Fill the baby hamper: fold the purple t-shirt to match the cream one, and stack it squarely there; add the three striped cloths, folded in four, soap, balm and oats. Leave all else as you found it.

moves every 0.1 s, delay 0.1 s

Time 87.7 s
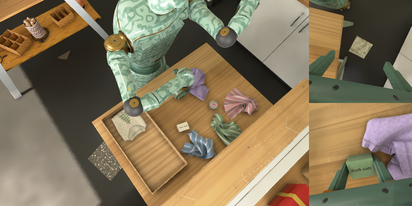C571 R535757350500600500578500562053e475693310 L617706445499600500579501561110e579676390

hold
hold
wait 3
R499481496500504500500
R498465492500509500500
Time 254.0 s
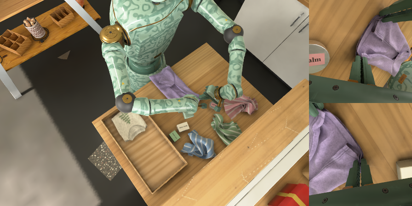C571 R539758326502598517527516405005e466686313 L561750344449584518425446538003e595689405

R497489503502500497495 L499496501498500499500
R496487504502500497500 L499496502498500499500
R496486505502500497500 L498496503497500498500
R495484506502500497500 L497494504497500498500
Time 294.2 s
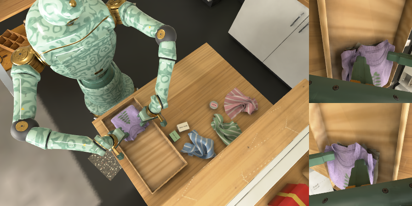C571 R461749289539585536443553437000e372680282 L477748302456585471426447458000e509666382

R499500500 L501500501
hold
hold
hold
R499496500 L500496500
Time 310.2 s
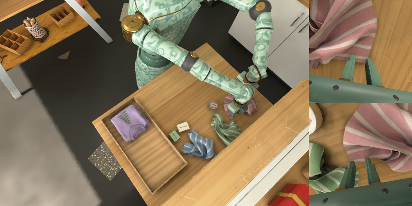C571 R610754319516597480582498556023e538690365 L620754357500600500444500583023e622671424

hold
hold
hold
hold
R498503499 L500502501
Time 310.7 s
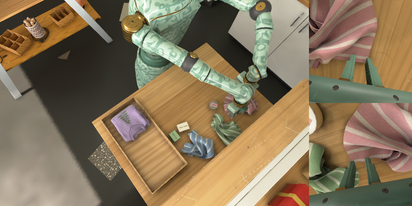C571 R610754319516597480583498556023e538689364 L620754357500600500444500583023e622671424

R496506497499500500500 L500505502
R495508496 L500506502
R495507497 L499506502
R496503499
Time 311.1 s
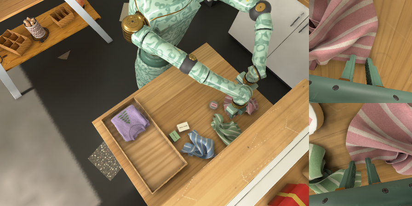C571 R608756318516597479583499556023e536690361 L620756357500600500444500583023e622672424

R498500500
hold
hold
L500500500
R500500500 L500501500
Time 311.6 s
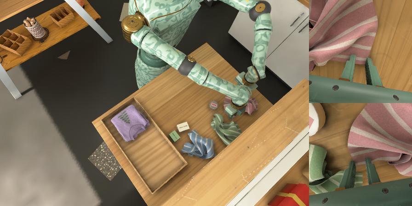C571 R608757318516597479583498556023e534689359 L620757357500600500444500583023e622673424

R500501500
R500502500 L499501501
R500502500 L499502501
R500502501 L500503500
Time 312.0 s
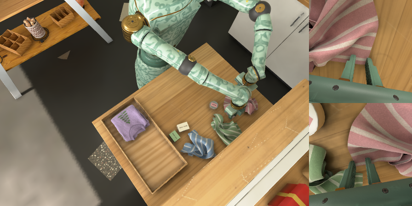C571 R608758317516597480583498556023e535690360 L620757357500600500444500583023e622673424

R500503500500500499495 L500503500500501500495
hold
R500503500500500500500 L500502500
hold
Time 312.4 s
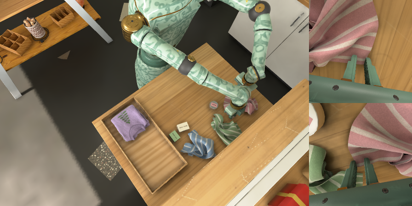C571 R608758317517596479583498556018e535690360 L620757357500600500444500583018e622673424

R500502501500500500495 L500502501500500500495
hold
R501502500501500500493 L500502500500500500493
R501502500501500500493 L500502500500500500493
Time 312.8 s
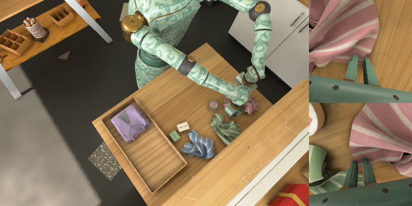C571 R608758317516596479583498556013e535690359 L620757357500600500444500583014e622673424

R500502501500500500495
hold
hold
R500503501
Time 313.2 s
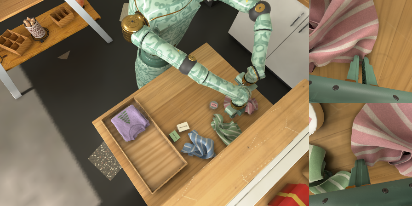C571 R608758317516596479583498556000e536691361 L620757357500600500444500583009e622673424

hold
hold
hold
L500503501
hold
L500502500
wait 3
R500502501 L500503501
hold
hold
R500503500 L500502500
hold
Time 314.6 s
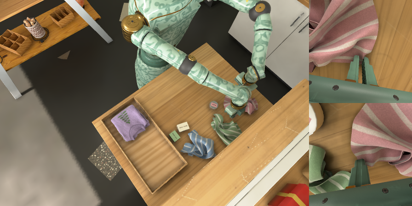C571 R608758317516596479583498556000e536691361 L620757357500600499444500583009e623673424

hold
R499502501
L500503501
R500503500
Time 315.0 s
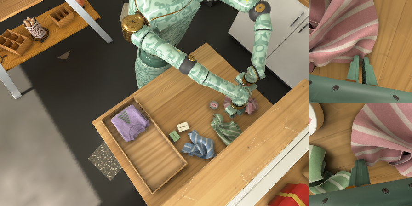C571 R608758317516596479583498556000e536690361 L620757357500600499444500583009e622673424

hold
L500502500
hold
L500503500
R499502500
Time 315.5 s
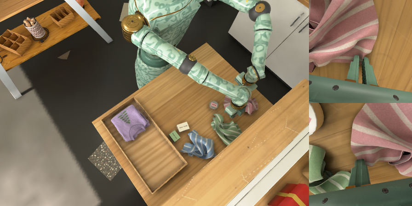C571 R608758317516596479583498556000e536691362 L620757357500600499444500583009e622673424

hold
R500503500
L500502501
hold
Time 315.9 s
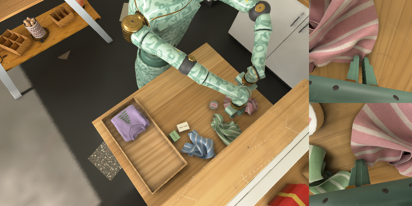C571 R608758317516596479583498556000e536691361 L620757357500600499444500583009e622673424

hold
L500503500
R499502500
hold
hold
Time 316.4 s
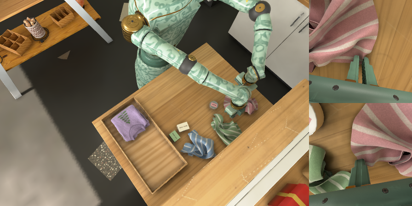C571 R608758317516596479583498556000e536690361 L620757357500600499444500583009e622673424

R500503500 L500502501
hold
hold
L500503500
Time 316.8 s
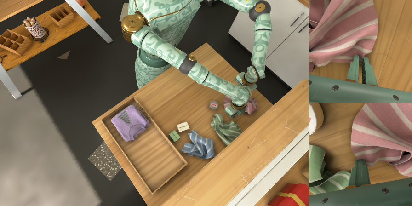C571 R608758317516596479583498556000e536691361 L620757357500600499444500583009e623673424

hold
hold
L500502500
hold
hold
R499502500 L500503500
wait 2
R500503500 L500502500
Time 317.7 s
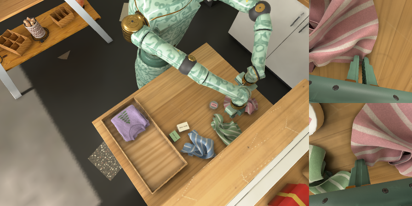C571 R608758317516596479583498556000e535690361 L620757357500600499444500583009e622673424

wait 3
L500503500
hold
hold
R500498500497502500500 L500500500
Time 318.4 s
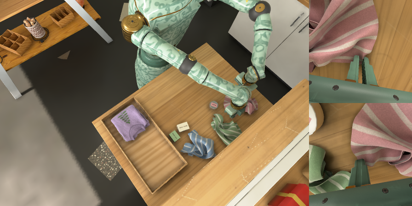C571 R608758317516596479583498556000e536691362 L620757357500600499444500583009e622673424

R499495501495504499521 L499498500501499500500
R499493502496503499500 L499496500
R501492504499501500531 L499495501
R503494504500500500500 L500497501
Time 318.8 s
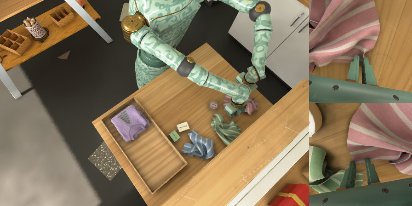C571 R608756318516595474585500553021e533686356 L620757357500600500443500583007e622673424

R504497504 L500499501
hold
hold
L500500500
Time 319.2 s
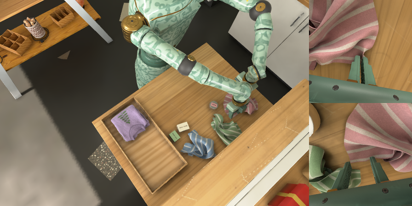C571 R609754319516595474585500553042e534686357 L620756357500600500443500583005e622672424

hold
hold
R500502501
R500504501
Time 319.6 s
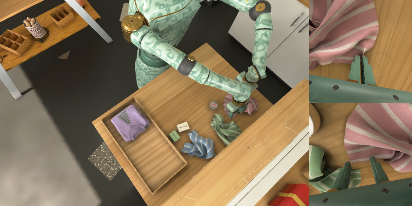C571 R609754319516595474585500553042e534686358 L620756357500600500443500582005e622672424

R500505500
R501505500
R501503500
hold
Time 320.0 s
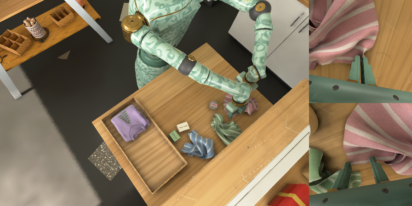C571 R610757319516595474585500553042e535688360 L620756357500600500443500582005e622672424

hold
hold
R500501500
R500502500
R500503500
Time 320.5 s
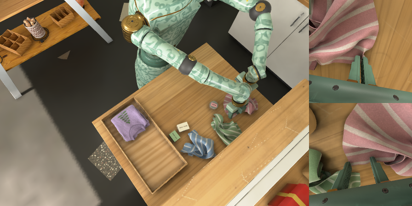C571 R610757319516595474585500553042e535689360 L620756357500600500443500583005e622672424

R500503499499500500493
hold
hold
R500503500500500500497
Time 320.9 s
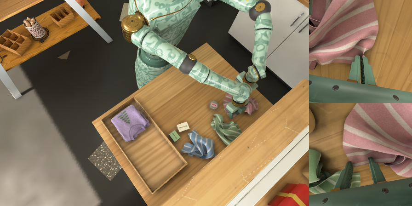C571 R610757319516595473585501553036e536690361 L620756357500600500443500583005e622672424

hold
hold
R500503500501500500495
hold
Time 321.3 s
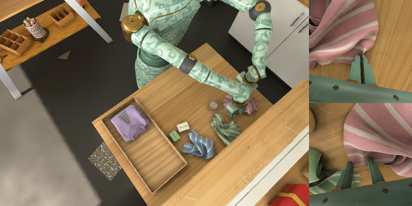C571 R610757319516595473585501553033e536690362 L620756357500600500443500583005e622672424

R499503501500500500493
hold
R499504500500500500493
hold
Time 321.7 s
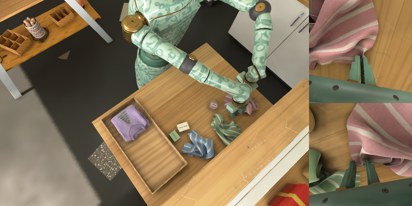C571 R610757318516595473585501553021e536690361 L620756357500600500443500582005e622672424

R500503501500500500493
R500503501500500500493
R499504501
hold
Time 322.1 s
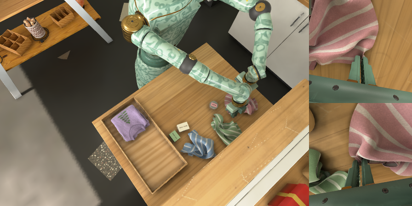C571 R610757318516595473585501553007e536690361 L620756357500600500443500583005e622672424

R499503501501500500500
hold
R500504501
hold
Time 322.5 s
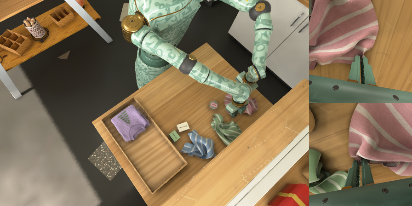C571 R610757318517595473585500553007e536689361 L620756357500600500443500582005e622672424

hold
R499503501
hold
hold
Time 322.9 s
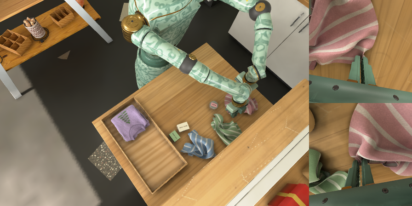C571 R610757318516595473585500553007e536690361 L620756357500600500443500582005e622672424

R500504501
hold
L500500500500500500495
R499503501
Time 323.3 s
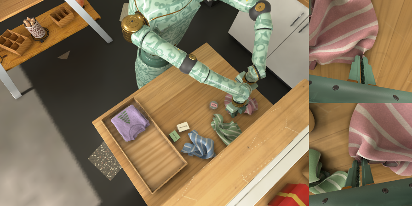C571 R610757318516595473585500553007e536690362 L620756357500600500443500583005e622672424

hold
hold
R499504501
hold
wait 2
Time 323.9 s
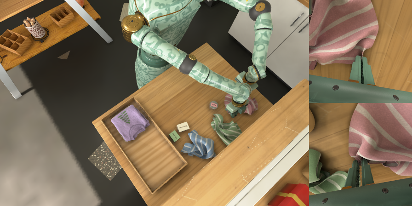C571 R610757318517595473585500553007e536690361 L620756357500600500443500582002e622672424

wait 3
R499503501
hold
hold
R500504501
hold
R499504501
R499503501
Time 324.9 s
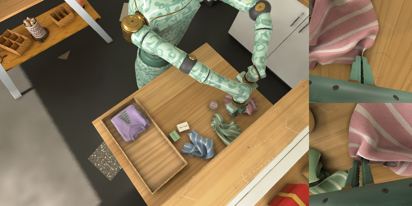C571 R610757318516595473585500553007e536690362 L620755357500600500443500583002e622672424

hold
R499504501
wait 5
R499503501
hold
hold
R499504501
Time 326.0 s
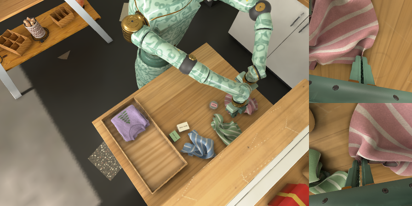C571 R610757318517595473585500553007e536689361 L620755357500600500443500582002e622672424

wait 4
R499503501
hold
hold
R499504501
hold
hold
hold
R499503501
R499502501
R499501501501500500500
hold
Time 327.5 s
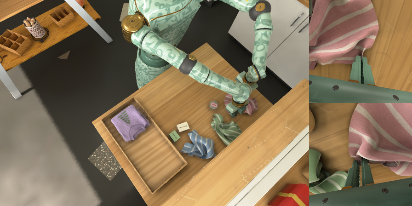C571 R610757319517595473585500553007e536689361 L620755357500600500443500582002e622672424

R499501501
hold
hold
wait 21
R499500501
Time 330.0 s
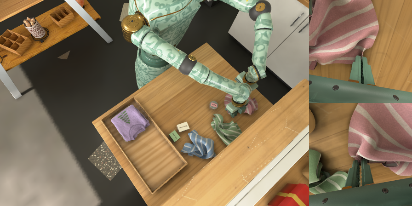C571 R610757319517595474585500553007e535689360 L620755357500600500443500582002e622672424

R499498501
R499497501
R499496501500500500495
R499495501
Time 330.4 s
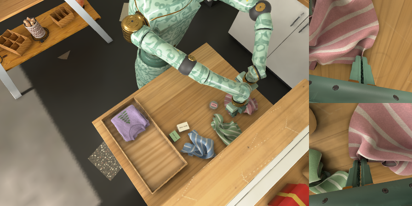C571 R610757319517595474585500553005e535688359 L620756357500600500443499582002e622672424

R499495500
R499496500
R499497501
hold
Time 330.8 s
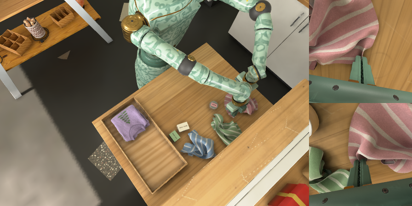C571 R609755319517595474585500553002e534686358 L620756357500600500443500582002e622672424

R499498501
hold
hold
R500499501
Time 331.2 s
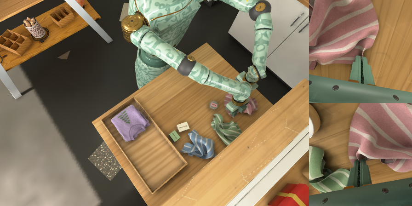C571 R609755319517595474585500553002e533685357 L620756357500600500443500582002e622672424

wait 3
R497494501502504499500 L500495501500501500500
R495488502504508498500 L499488502500502500500
R493483503504510498500 L499482503499502499500
R491481505504511498500 L498478503
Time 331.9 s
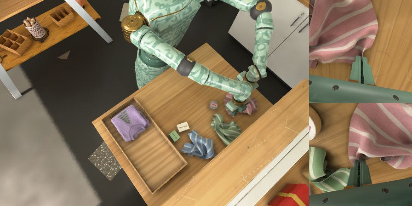C571 R608752319517595475588497548002e532683355 L620754358500600501445499583002e623670425

R490479504504511497500 L498477503500501500500
R490479504504510497500 L498478503
R489480504505511498500 L498479504500499500500
R488480505505513499500 L498479505500497500500
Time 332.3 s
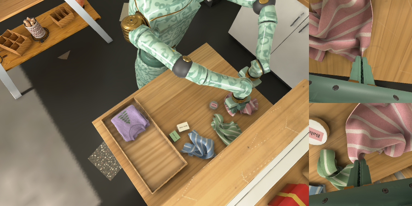C571 R605744321517596478594491534002e526675349 L620744359501600500446501584002e624664427

R487480505506514499500 L498479505500495500500
R486480504506514498500 L498480506500495500500
R485479504505513498500 L497480507500495500500
R485479505505513499500 L497479507500495500500
